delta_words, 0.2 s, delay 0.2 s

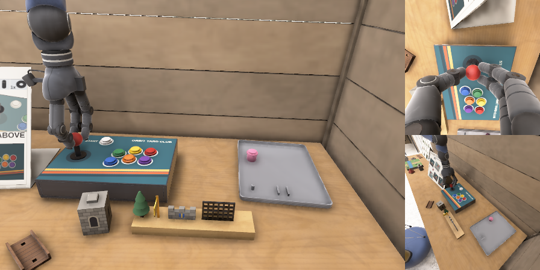R -310 326 594, 0 100 0, 7 0 100, 24, tips 0 -25 176, 15 21 177, -15 21 177. Base. Camera 443, 1 47 88, 100 -3 0

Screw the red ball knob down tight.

R right 0 cw 38 close 16t500520493i500487496m500485495 B500500500
